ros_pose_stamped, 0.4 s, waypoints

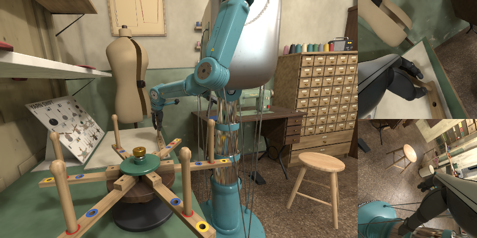R 2 -254 79, 3 28 -96, -100 -4 -4, 96, tips 15 -12 123, 21 106 124, 4 106 125. L 362 -16 76, 0 0 -100, -46 89 0, 19, tips 15 -30 124, 24 -65 125, 6 -63 125. Base. Camera 232 849 329, 2 -97 -24, -100 -1 -5
right_pose: {position: {x: 0.0016, y: -0.2541, z: 0.0794}, orientation: {x: -0.715, y: 0.685, z: 0.089, w: 0.112}}
right_gripper: {position: 0.0960}
right_thumb: {thumb_x: 0.0151, thumb_y: -0.0120, thumb_z: 0.1231}
right_index: {index_x: 0.0212, index_y: 0.1056, index_z: 0.1242}
right_middle: {middle_x: 0.0041, middle_y: 0.1063, middle_z: 0.1253}
left_pose: {position: {x: 0.3624, y: -0.0157, z: 0.0760}, orientation: {x: 0.234, y: -0.972, z: -0.002, w: 0.001}}
left_gripper: {position: 0.0193}
left_thumb: {thumb_x: 0.0154, thumb_y: -0.0298, thumb_z: 0.1240}
left_index: {index_x: 0.0242, index_y: -0.0649, index_z: 0.1249}
left_middle: {middle_x: 0.0061, middle_y: -0.0634, middle_z: 0.1250}
base: {forward: 0.0000, left: 0.0000, turn_left: 0.000}

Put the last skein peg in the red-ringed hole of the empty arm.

right_thumb: {thumb_x: 0.0150, thumb_y: -0.0120, thumb_z: 0.1231}
left_pose: {position: {x: 0.3621, y: -0.0154, z: 0.0737}, orientation: {x: 0.234, y: -0.972, z: -0.002, w: 0.000}}
left_gripper: {position: 0.0117}
left_thumb: {thumb_x: 0.0154, thumb_y: -0.0337, thumb_z: 0.1240}
left_index: {index_x: 0.0240, index_y: -0.0607, index_z: 0.1249}
left_middle: {middle_x: 0.0063, middle_y: -0.0591, middle_z: 0.1250}
base: {forward: 0.0001, left: 0.0001, turn_left: 0.000}
